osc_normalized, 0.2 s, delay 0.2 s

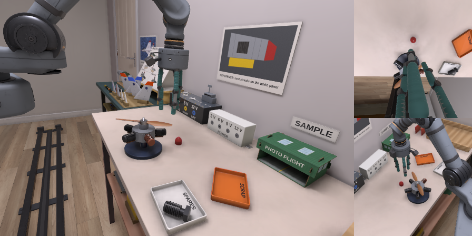R 500 -271 955, 0 0 -100, 47 -88 0, 54. Base. Camera 20 -674 1155, 74 57 -36, 63 -77 6

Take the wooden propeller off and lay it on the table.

[-0.199, 0.105, -0.008, -0.003, 0.002, -0.287, 0.15, 0.000, 0.000, 0.000]
